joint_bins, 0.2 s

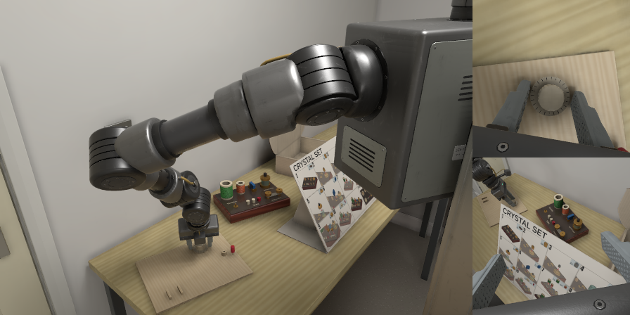R joints 53 52 -38 123 -64 5 -111, 494 -161 401, 25 80 -54, 97 -21 14, 110. L joints 48 63 -98 101 -21 -32 -81, 443 412 28, 40 -5 -91, -13 -99 0, 48. Torso joints 890. Base. Camera -420 532 709, 87 -25 -42, -29 -96 -3

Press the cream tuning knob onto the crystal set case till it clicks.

128 128 128 128 128 128 128 255 128 128 128 128 128 128 128 18 128 128 128 128
